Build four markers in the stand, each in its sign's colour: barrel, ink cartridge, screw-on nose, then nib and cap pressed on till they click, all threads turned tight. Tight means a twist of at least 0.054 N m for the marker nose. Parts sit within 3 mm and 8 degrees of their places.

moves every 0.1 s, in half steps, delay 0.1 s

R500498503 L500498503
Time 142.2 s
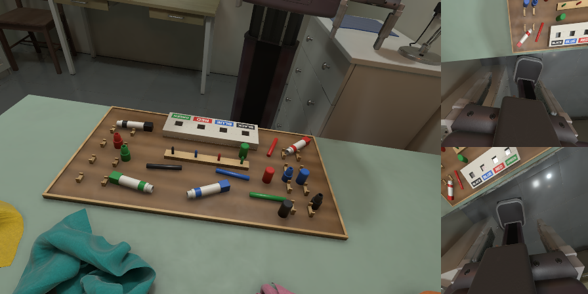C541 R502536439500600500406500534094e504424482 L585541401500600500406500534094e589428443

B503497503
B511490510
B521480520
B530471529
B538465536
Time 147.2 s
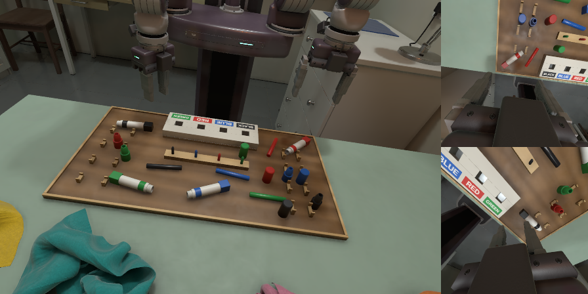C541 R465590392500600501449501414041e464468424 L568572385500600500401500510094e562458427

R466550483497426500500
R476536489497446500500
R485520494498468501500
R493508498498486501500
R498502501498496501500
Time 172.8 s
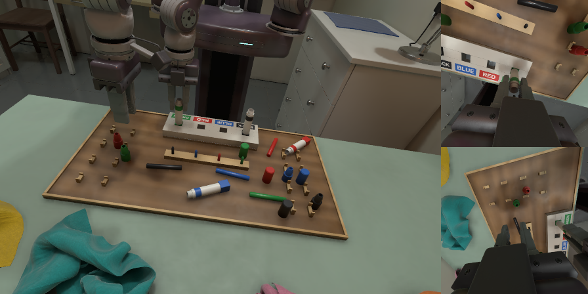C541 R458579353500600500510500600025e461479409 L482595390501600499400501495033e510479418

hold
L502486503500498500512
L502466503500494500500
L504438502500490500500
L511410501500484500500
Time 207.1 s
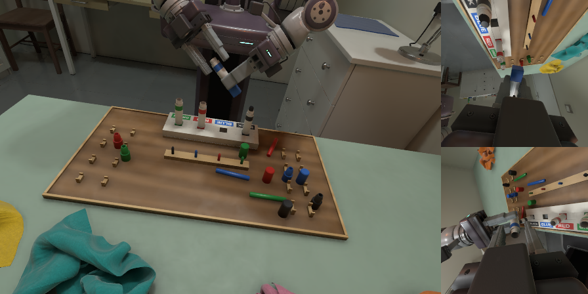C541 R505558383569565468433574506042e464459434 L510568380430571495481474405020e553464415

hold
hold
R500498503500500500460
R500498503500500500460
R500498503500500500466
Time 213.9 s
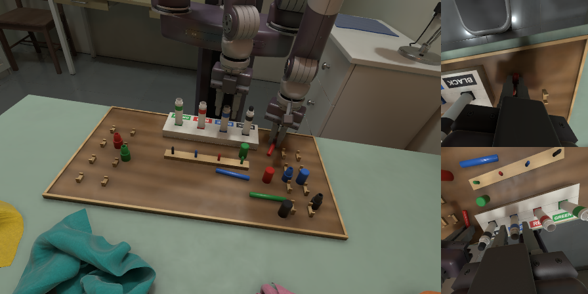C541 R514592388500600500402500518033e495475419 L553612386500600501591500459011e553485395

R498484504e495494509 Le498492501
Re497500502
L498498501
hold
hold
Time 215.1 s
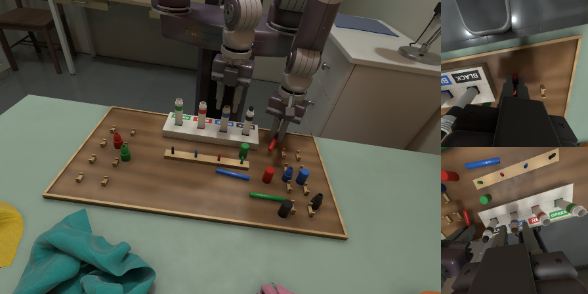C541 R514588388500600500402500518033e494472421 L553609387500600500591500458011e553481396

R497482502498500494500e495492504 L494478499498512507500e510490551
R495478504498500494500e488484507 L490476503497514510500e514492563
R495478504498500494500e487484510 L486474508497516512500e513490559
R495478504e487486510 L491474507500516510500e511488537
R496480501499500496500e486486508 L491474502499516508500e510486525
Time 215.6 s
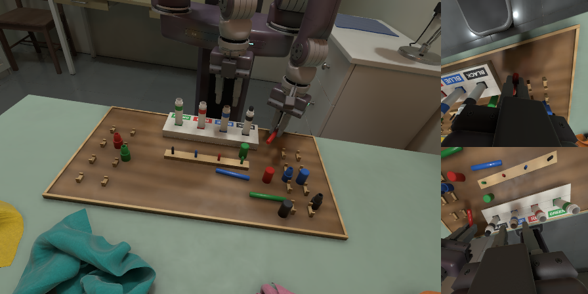C541 R513583388505600498402505518033e491468423 L551603386494600498585504448011e555478406

R497480500498500494500e487486510 L490476500499516508500
R496478501498500494500e486484511 L491474502499514508500
R494474505498500491500e483482514 L490470500497518510500
R485458507493500475500e456468525 L474450500491536517500
R472440507488500459500e430456537 L458428498485554527500
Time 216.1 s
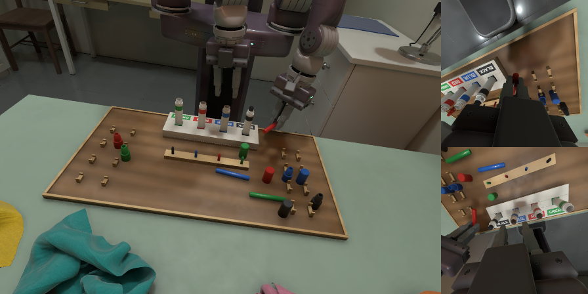C541 R512577389513599497402513517033e487464426 L549595386484599498574510434011e557474413

R459430507482502448500 L442418497479564534500
R455426505477502445500 L429416494474568538500
R454424500472504445500 L417422491467570539500
R455426497470506449500 L409432490462570540500
R463438498475504459500 L406444490461564538500e490502500
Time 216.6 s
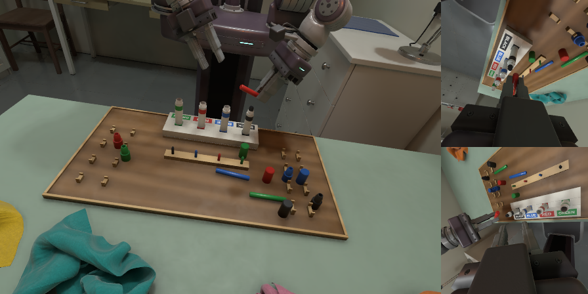C541 R500557389557579477421560512033e467453438 L530574383451587494518503402011e558468428

R476458496483502475500 L411460491460552534500e489506489
R494482492493502488500 L431476493468540528500
R511502494 L455486497479526519500
R515510496 L477492500487512510500
L491498502495504504500
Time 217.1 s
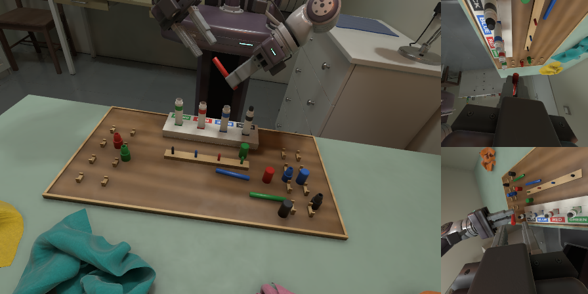C541 R497551387568565468433574507033e460453441 L512567381430571495482476405011e555470427

R502500503
hold
L500498503
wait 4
L502498503
hold
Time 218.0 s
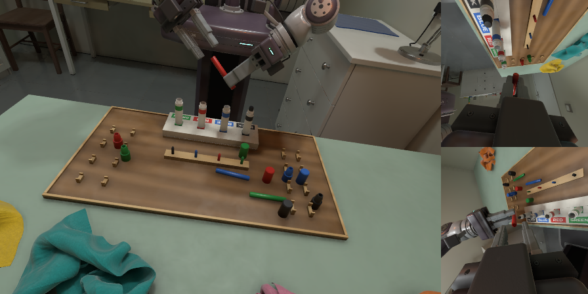C541 R498552387568566468433574507033e461453440 L511567381430571495481475405011e555470426

L501498502
hold
hold
R513510494
R527522486
R529524488
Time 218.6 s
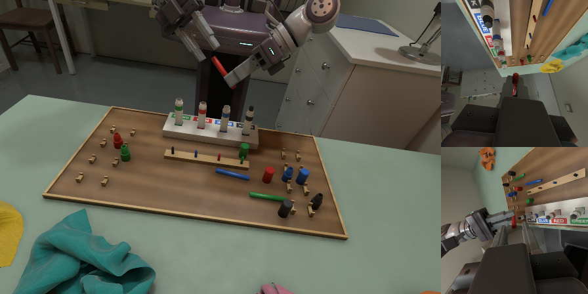C541 R500553386568566468433574507033e461454438 L511566381430571495481474405011e555470426

R522520493
R513510497
hold
hold
hold
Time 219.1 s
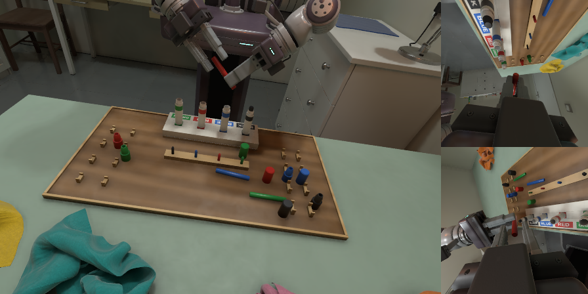C541 R504557384568566468433574507033e464457433 L511566381430571495481475405011e555470427

R498498501500500500467
hold
hold
hold
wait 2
L501500502498500501523
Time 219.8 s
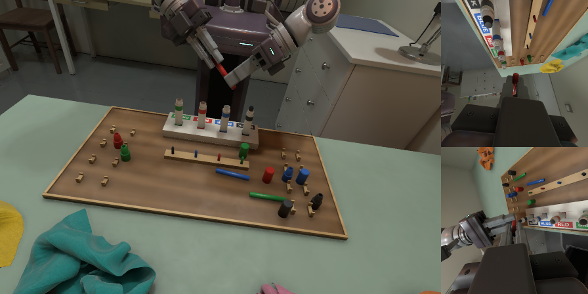C541 R504557384568566468433574507011e463457433 L511566381430571495481475405011e555470427

hold
L500498503500500500500
hold
L507490502
L522476503
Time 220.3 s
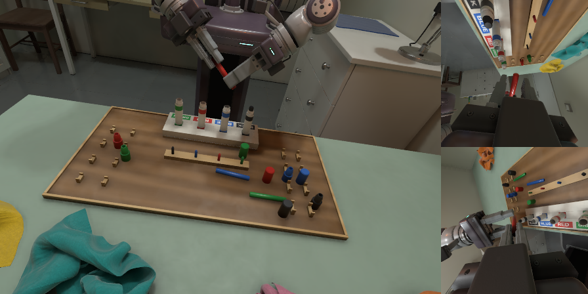C541 R504557384568566468433574507011e463457433 L511567381429571495482474405034e555470427

Re500500500 L536472500500500497500e515478506
L541478491502500496500e516482498
R501506507503494513500e500500500 L542502469503498485497e508494481
R501518514507482535500 L545536444506494465500
R500522520511474553500 L543562428507490451500
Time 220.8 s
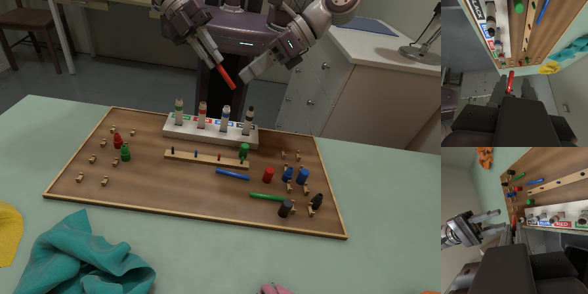C541 R504558385567568470430571506011e464456433 L521562378433574495481476405031e558467426

R498524520511472560500 L541574422508486445500
R496522518511472560500 L539574424508486443500
R495520517512472557500 L538572425506486442500
R492518516512472554500 L535570424504488446500
R492514516511476550500 L532570421502490458500
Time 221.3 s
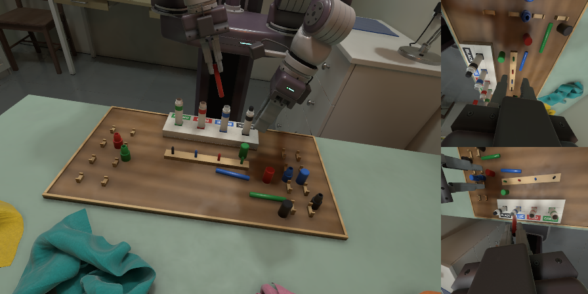C541 R504564390527596491404526489011e474455437 L532582357477597498484494402031e551476408

R491510512508482539500 L531568422502490470500
R495504507504490522500 L527562433499494483500
L518550448
L508532465497498500500
L505516481
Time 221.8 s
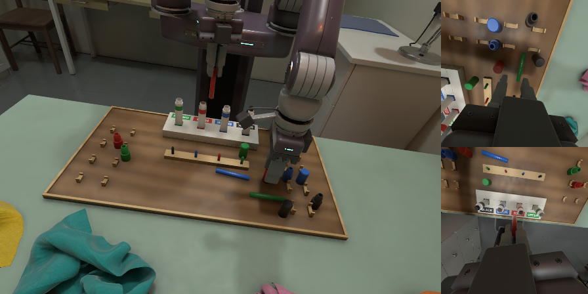C541 R503567391500600499403500476011e482458434 L540599338500600501489501401031e547497392

R498500504 L502506493
hold
L498500501
hold
hold
hold
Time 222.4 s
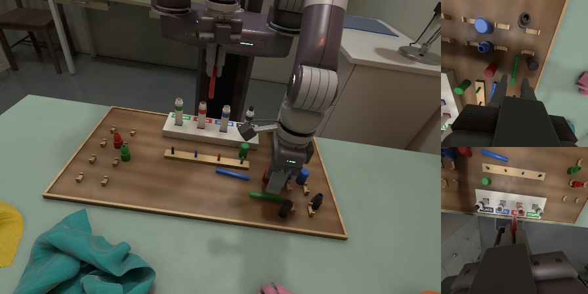C541 R502567392500600500403500476011e482458434 L541602336499600500490500401031e548501390

hold
hold
L498496501
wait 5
R489500496 L500516503499500498500
R479504489 L500534503
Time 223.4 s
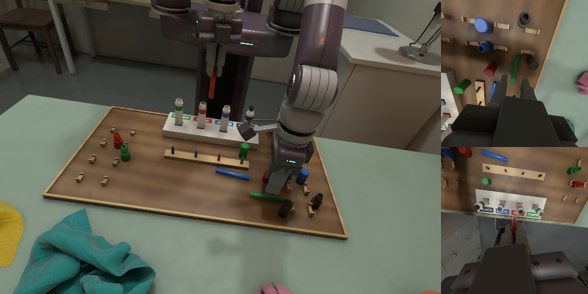C541 R502567392500600500403500476011e482458434 L540602335499600500490500401031e547501390

R476506489 L497546502
R481504492 L498548501
R489504496 L500536503499502498500
R496506501 L500522503
R500508503 L500510503500500500500
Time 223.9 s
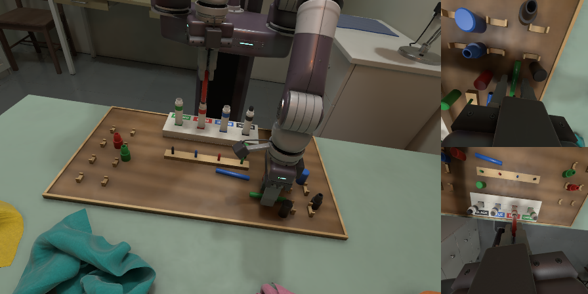C541 R498569389500600500403500476011e480458432 L540613336500600500489500401031e547509388

R500510503
hold
hold
hold
L498496501500500500469
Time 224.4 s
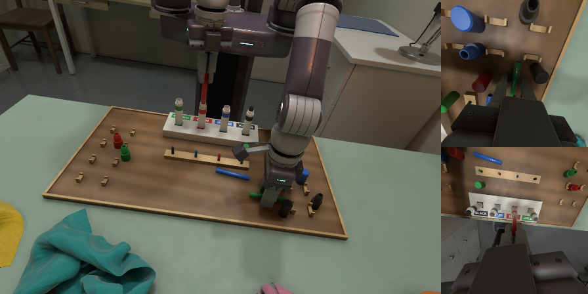C541 R498571389500600500403500476011e480459431 L540614336500600500489500401031e547510388

hold
hold
hold
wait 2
R500520503
R500542503
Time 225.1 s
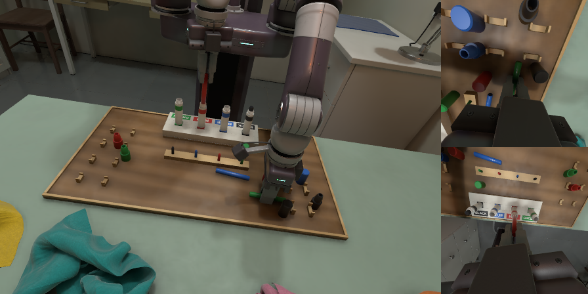C541 R498571389500600499403500476011e480459431 L540614336500600500489500401011e547510388

R500558503 L501500502
R498564501
R497556502
R497542502
R500526503
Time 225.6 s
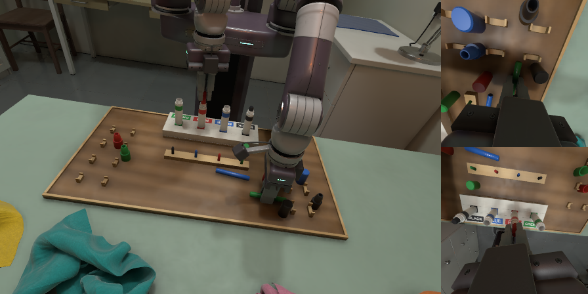C541 R498584389500600500403500476011e484466423 L540614336500600500489500401011e547510388

R500512503
hold
hold
R500506503500500500510
hold
hold
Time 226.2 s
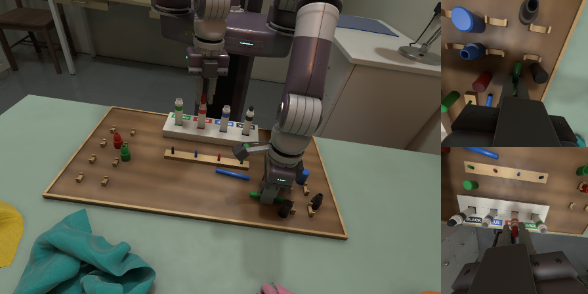C541 R498586389500600500403500476021e484468421 L540614336500600500489500401011e547510388

R498498501
R500488503
R500470503
R498462501
R498466501
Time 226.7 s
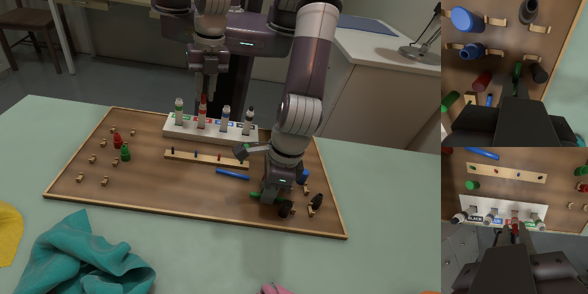C541 R498582389500600499403500476021e484466423 L540614336500600500489500401011e547510388

R500478503
hold
hold
R500498500500500500479
hold
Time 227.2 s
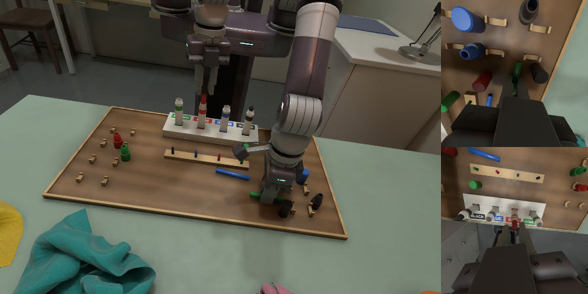C541 R498579389500600500403500476021e483463426 L540614336500600500489500401011e547510388

hold
hold
R500500503
R500510503
R498520501
R498526501
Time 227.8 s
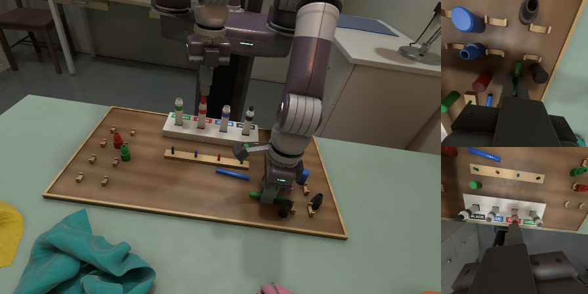C541 R498580389500600500403500476000e483464425 L540614336500600500489500401011e547510388

R500528503
R498530504
R497526502
hold
R498518504
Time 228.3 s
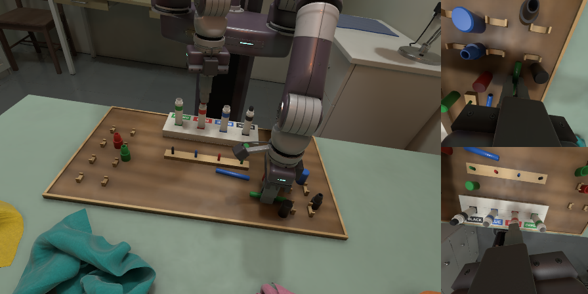C541 R498584389500600499403500476000e484467422 L540614336500600500489500401011e547510388

hold
hold
R498496504499504493500 L499474498
R500472503498508484534 L497448502498500501500
R502450503492516468500 L487432523499502508500
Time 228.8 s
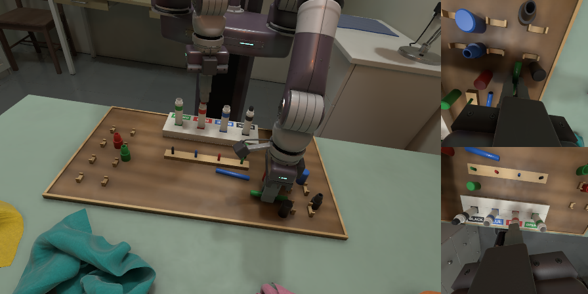C541 R498583389504600499402503478000e483466423 L540611335500600500489500401011e547509388

R504438505487524454500 L475422543498504517500
R500432503485528446500 L460420562497506528500
R499428498486530440500e439472548 L449424581497510538500
R501424494486530437500 L442428589497512545500
R502424493487530439500 L440428593496512549500
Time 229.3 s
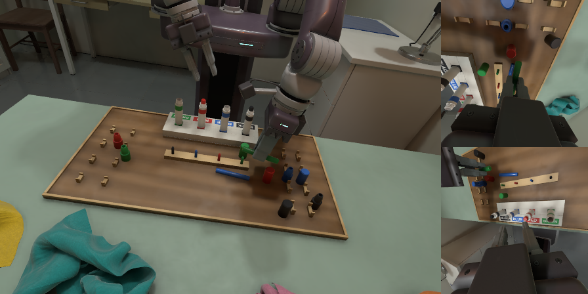C541 R498566389546587482412547498034e469457434 L531591351476597496484492402011e549487399

R507436489489524450500 L440426593494512548500
R513458487493514465500 L440426593493512546500
R517484489498506481500 L446432586493510543500
R519504492 L454440574495510539500
R515510496 L466456554496508531500
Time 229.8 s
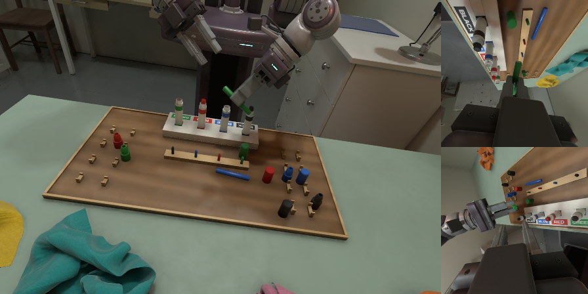C541 R501555386568566468432573507034e462455438 L515572374440579494481478404011e554472419

L479470534498504520500
L488484520499502511500
R500498503
hold
hold
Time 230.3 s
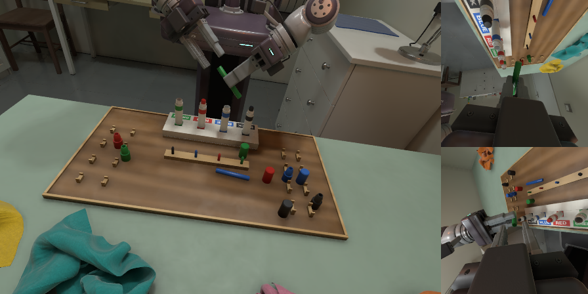C541 R502556385568566468432573507034e463456436 L511567381430571494482474405011e555470425

hold
R515512496
R528524491497502500500
R529526488 L501498502
R524520491
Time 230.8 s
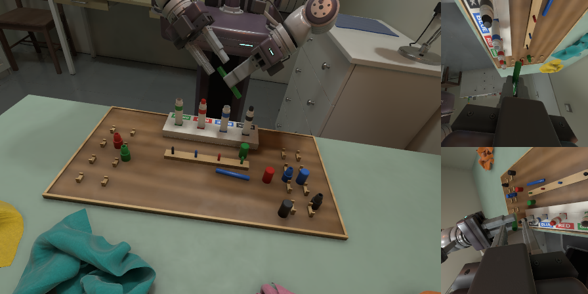C541 R506559383568566467432573507034e464458433 L511567381430571494482474405011e555470425

R513510497500500500500
hold
hold
R498498501500500500466
hold
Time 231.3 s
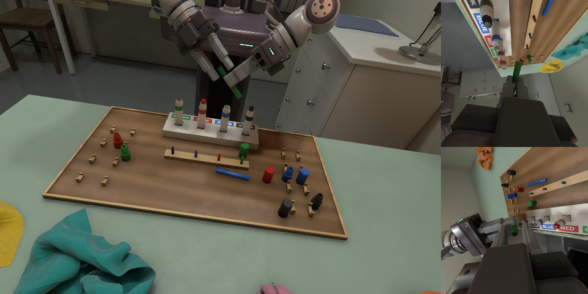C541 R508562382568566467432573507034e466460430 L511567381430571494482474405011e555470426

hold
hold
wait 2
L500498503500500500523
hold
hold
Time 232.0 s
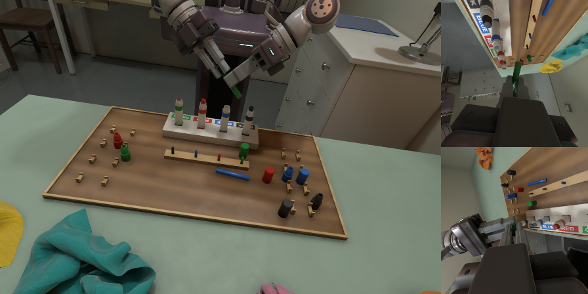C541 R508562382568566468432573507011e466460430 L511567381430571494482474405025e555470426

hold
L507490502
L522476503
L533474500500500497500
L538482493
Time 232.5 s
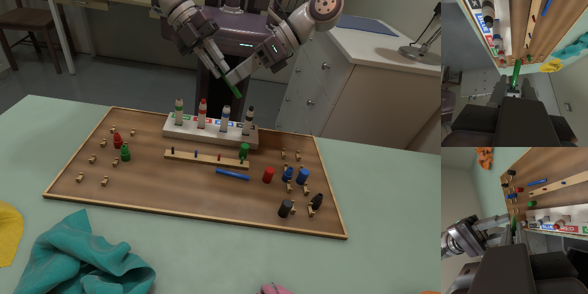C541 R508562382568566468432573507011e466460430 L513564381429571494482474405034e556468427

R491500507501494512500 L533508477502500486491
R471502518504486535500 L525548455504498469500
R454504526508478552500 L517572441505496461500
R447504529510474558500 L513580439504496456500
R443502527512474557500 L513582442504496453500
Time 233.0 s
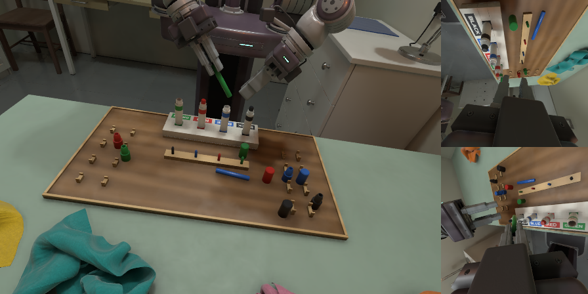C541 R503562386555580476418557501011e467456436 L522571372444583496478481404025e556471420

R443506527513472559500 L510582441504494453500
R443512527516470559500 L510580441503494452500
R454516519515474552500 L511574443501494456500
R467518510511480540500 L510566449499496460500
R483514508507488525500 L507550464499496470500
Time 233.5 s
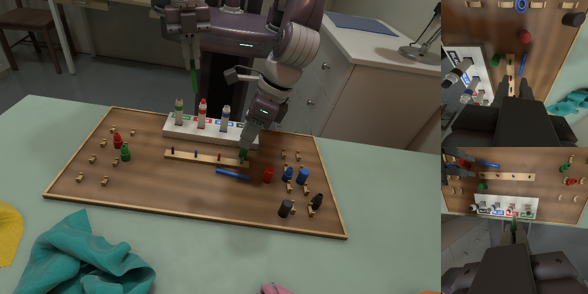C541 R488565392511599496402510481011e471455439 L525593356483599500477496403025e544485402

L504530479500498480500
L501512492497498490500
L500502500
L501500502499500498500
hold
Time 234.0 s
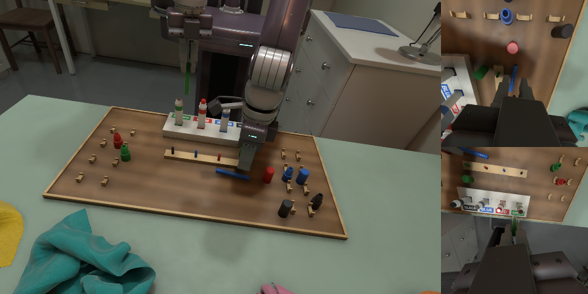C541 R486567393500600499403500476011e474456437 L526601350500600500479499402025e539493397

hold
L498498501
hold
hold
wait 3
R489502496 L500516503
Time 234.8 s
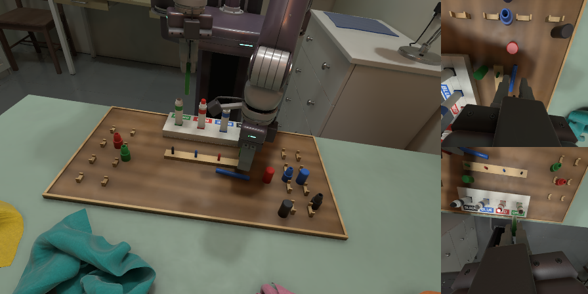C541 R486567393500600499403500476011e474456437 L526601350500600500478500402025e539493397

R480504490 L500534503501500502500
R479506489 L500546503
R481504492 L501546502
R489506499 L501536502
R497506502 L500522503
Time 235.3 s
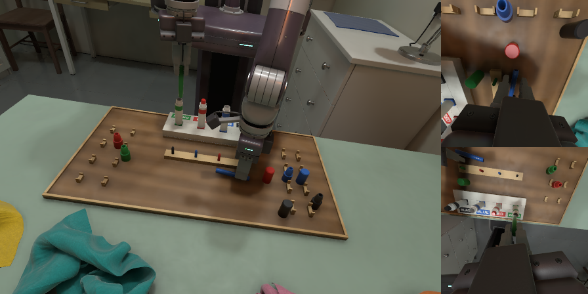C541 R482568390500600500403500476011e472457434 L526611350499600501479500402025e538500394

R500508503 L500510503
R501510502
hold
hold
R500498503
